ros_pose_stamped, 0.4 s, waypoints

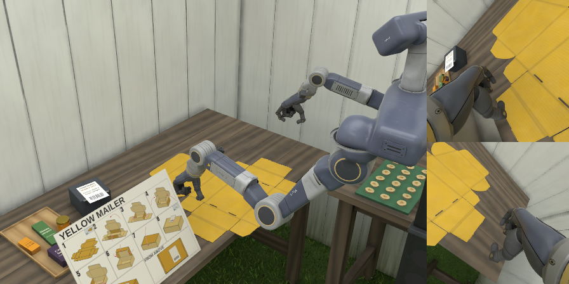R 552 -329 1003, -12 -2 -99, 98 14 -12, 31, tips 15 15 109, 16 78 109, 6 44 74, -10 40 66, -21 39 60. L 632 204 891, -19 2 -98, -98 9 19, 31, tips 15 -15 109, 16 -78 109, 6 -44 74, -10 -40 66, -21 -39 60. Base. Camera -271 1228 1904, 54 -68 -50, -78 -62 0
right_pose: {position: {x: 0.5515, y: -0.3286, z: 1.0027}, orientation: {x: -0.653, y: -0.755, z: 0.047, w: 0.037}}
right_gripper: {position: 0.0306}
right_thumb: {thumb_x: 0.0152, thumb_y: 0.0151, thumb_z: 0.1089}
right_index: {index_x: 0.0158, index_y: 0.0777, index_z: 0.1088}
right_middle: {middle_x: 0.0060, middle_y: 0.0437, middle_z: 0.0741}
right_ring: {ring_x: -0.0097, ring_y: 0.0401, ring_z: 0.0660}
right_little: {little_x: -0.0215, little_y: 0.0392, little_z: 0.0596}
left_pose: {position: {x: 0.6315, y: 0.2044, z: 0.8912}, orientation: {x: 0.670, y: -0.736, z: -0.072, w: 0.065}}
left_gripper: {position: 0.0307}
left_thumb: {thumb_x: 0.0152, thumb_y: -0.0151, thumb_z: 0.1089}
left_index: {index_x: 0.0158, index_y: -0.0777, index_z: 0.1088}
left_middle: {middle_x: 0.0062, middle_y: -0.0438, middle_z: 0.0741}
left_ring: {ring_x: -0.0100, ring_y: -0.0403, ring_z: 0.0662}
left_little: {little_x: -0.0211, little_y: -0.0389, little_z: 0.0596}
base: {forward: 0.0000, left: 0.0000, turn_left: 0.000}

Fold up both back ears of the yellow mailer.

right_pose: {position: {x: 0.6120, y: -0.2923, z: 0.9244}, orientation: {x: -0.628, y: -0.774, z: 0.061, w: 0.049}}
right_gripper: {position: 0.0284}
right_thumb: {thumb_x: 0.0164, thumb_y: 0.0168, thumb_z: 0.1070}
right_index: {index_x: 0.0162, index_y: 0.0769, index_z: 0.1079}
right_middle: {middle_x: 0.0063, middle_y: 0.0437, middle_z: 0.0748}
right_ring: {ring_x: -0.0099, ring_y: 0.0400, ring_z: 0.0668}
right_little: {little_x: -0.0213, little_y: 0.0392, little_z: 0.0603}
left_pose: {position: {x: 0.6343, y: 0.2245, z: 0.8664}, orientation: {x: 0.670, y: -0.736, z: -0.071, w: 0.064}}
left_gripper: {position: 0.0285}
left_thumb: {thumb_x: 0.0164, thumb_y: -0.0168, thumb_z: 0.1070}
left_index: {index_x: 0.0162, index_y: -0.0770, index_z: 0.1079}
left_middle: {middle_x: 0.0062, middle_y: -0.0438, middle_z: 0.0737}
left_ring: {ring_x: -0.0100, ring_y: -0.0403, ring_z: 0.0668}
left_little: {little_x: -0.0212, little_y: -0.0394, little_z: 0.0603}
base: {forward: -0.0001, left: -0.0002, turn_left: 0.000}
